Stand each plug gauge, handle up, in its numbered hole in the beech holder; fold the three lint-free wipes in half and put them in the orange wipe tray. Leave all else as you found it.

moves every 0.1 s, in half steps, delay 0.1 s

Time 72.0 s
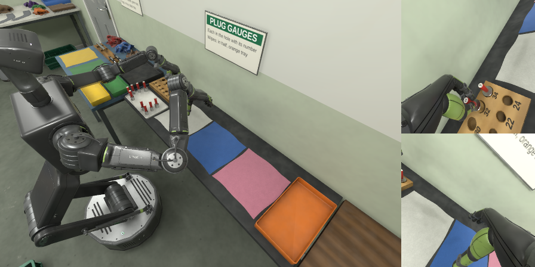C549 R495653424500600500577500564096t515488623i521606624m504606625r487607622l472604602e474643341 L457677513501600501401501483003t516463623i524447624m505442625r490457556l478458551e361647493

L499504498
L498506499
L496506499
L496508499
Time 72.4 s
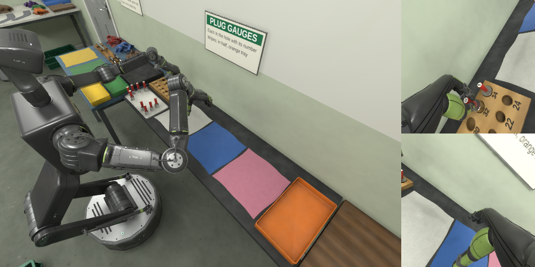C549 R495653424500600500577500564096t515488623i521606624m504606625r487607622l472604602e474643341 L457678513501600501401501483003t516463624i524447625m505442625r490457556l478458551e361648492

L498508499
L498506499t498484493
L498504499
L498504499
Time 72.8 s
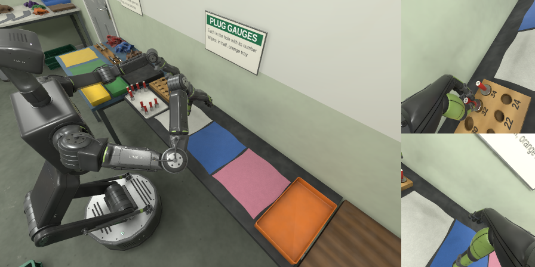C549 R495653424500600500577500564096t515488623i521606624m504606625r487607622l472604602e474643341 L457680513501600501401501483003t516463624i524447625m505442625r490457556l478458551e361649492

L498504499
L499502498
L498502499
L498502499
